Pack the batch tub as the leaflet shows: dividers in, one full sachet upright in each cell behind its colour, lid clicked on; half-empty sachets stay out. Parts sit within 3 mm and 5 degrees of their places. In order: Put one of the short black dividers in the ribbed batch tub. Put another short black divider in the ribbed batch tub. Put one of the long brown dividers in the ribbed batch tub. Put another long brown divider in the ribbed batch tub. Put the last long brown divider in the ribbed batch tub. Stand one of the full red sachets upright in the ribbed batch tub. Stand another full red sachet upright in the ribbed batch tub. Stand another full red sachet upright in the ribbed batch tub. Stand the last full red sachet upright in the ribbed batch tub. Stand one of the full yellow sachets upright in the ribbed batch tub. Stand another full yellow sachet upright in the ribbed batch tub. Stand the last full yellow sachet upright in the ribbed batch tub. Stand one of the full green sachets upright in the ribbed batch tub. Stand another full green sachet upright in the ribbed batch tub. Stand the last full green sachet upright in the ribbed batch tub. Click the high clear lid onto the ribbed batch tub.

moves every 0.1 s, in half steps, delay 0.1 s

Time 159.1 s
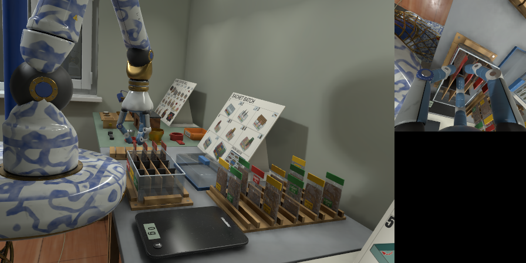C512 R458559472500600500595500531021t500482646i516509646m484510646e439435414

R498520496
hold
hold
Rt500502500i498499500m501499500
Rt500504500i496498500m503498500
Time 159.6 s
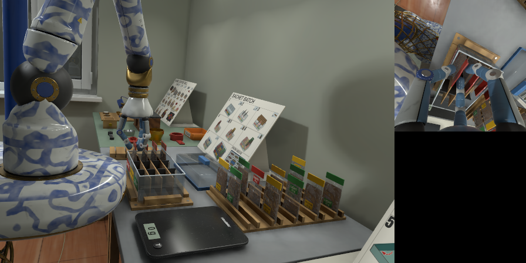C512 R459562472500600500595500530021t500482646i516509646m484509646e441436415

hold
Rt500504500i496498500m504498500
Rt500504500i496498500m504498500
Rt500501500i499500500m501500500
Rt500501500i497499499m502498499
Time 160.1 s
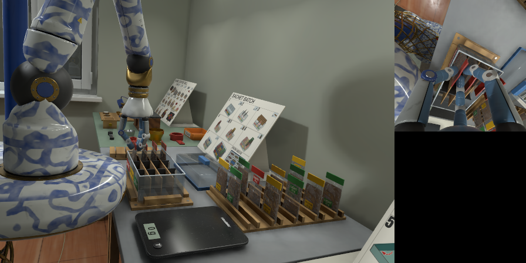C512 R459562472500600500595500530009t500488646i511506646m489507646e441436415

Rt500501500i499499500m501499500
Rt500502499i498498499m502498499
Ri498499499
Rm502499499
hold
hold
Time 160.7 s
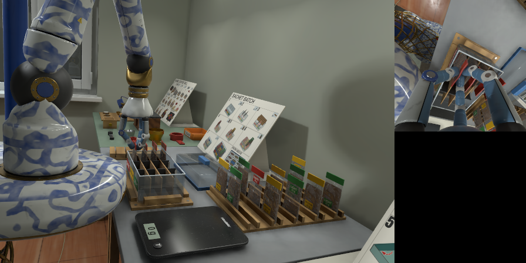C512 R459562472500600500595500530005t500489645i509505645m491505645e441436415

R496498496
R496492496
R498484496
R498476494500498502500
R496470494500494502500
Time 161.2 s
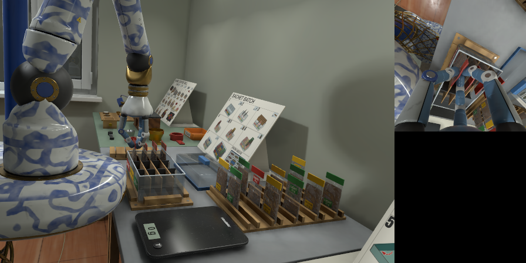C512 R459560472500600500595500531005t500489645i509505645m491505645e438435413

R498466494
R498466494500494500500
R498470494
R496476494500496502500
R496486494
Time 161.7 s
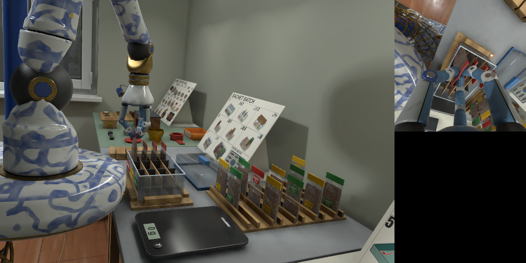C512 R459552471500600500594500535005t500489645i509505645m491505645e432434409

hold
hold
hold
hold
hold
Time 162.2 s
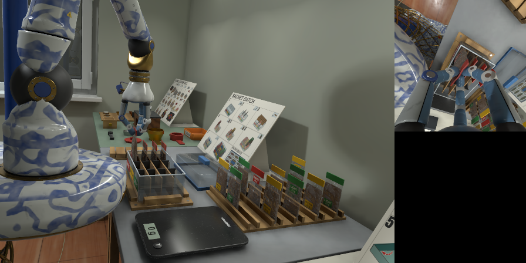C512 R458551471499600500594501535005t500489645i508505645m491505645e432433409

R498498496502500500500
R498502496
R496512494500498500500
R496526494500496500500
R496536494
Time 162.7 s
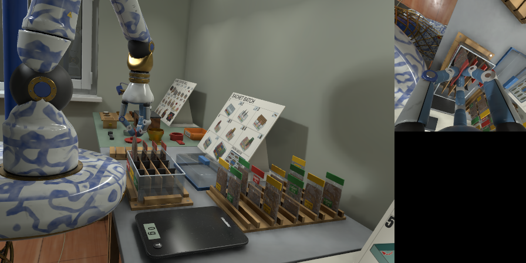C512 R458553471500600500593500536005t500489645i508505645m491505645e434434410

R496538494502496500500
R498532494
R498526494500498500500
R496514496500498500500
R496504498
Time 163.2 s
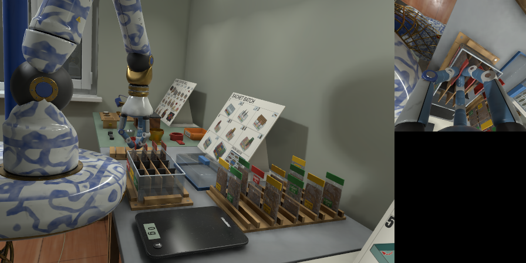C512 R458562471499600500592501539004t500489645i508505645m491505645e441436415

R498500496t500499501i501500501m499501501
Rt500496501i504502501m496502501
Rt500495501i506503501m495503501
hold
hold
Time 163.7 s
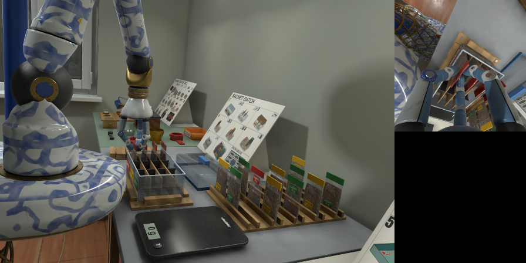C512 R458562471500600500592500539013t500485646i512507646m488507646e441436415

R498494496t500497500i503502500m497502500
R498478496t500497500m497502500
R498462498
R496458498502504500500
R498464498502506500500
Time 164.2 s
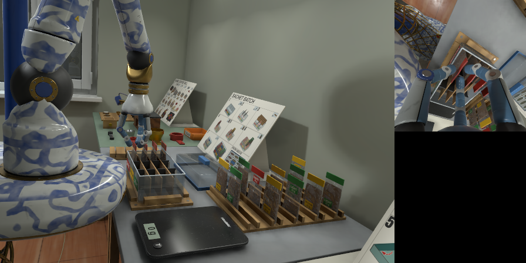C512 R458557471500600500592500538021t500481646i516509646m484510646e435434411

R498480496500504500500
hold
R498498496
hold
R500494496
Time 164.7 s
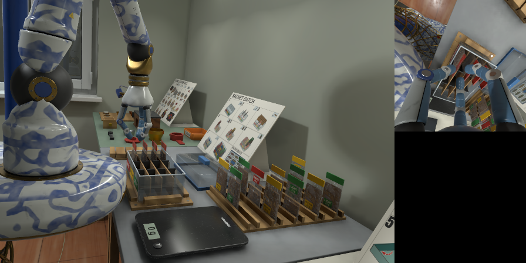C512 R459553471500600500593500536021t500481646i516509646m484510646e434434410

R508476492
R526464486
R558476477502500500500
R588496469502500498500
R600506465
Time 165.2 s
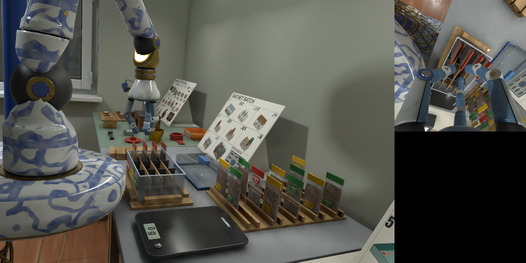C512 R469548468500600501593499536021t500481647i516509646m484510646e434434408

R602506465500500498500
R604506465
R606506463500500496500
R604506463e592534509
R604506465502500496500
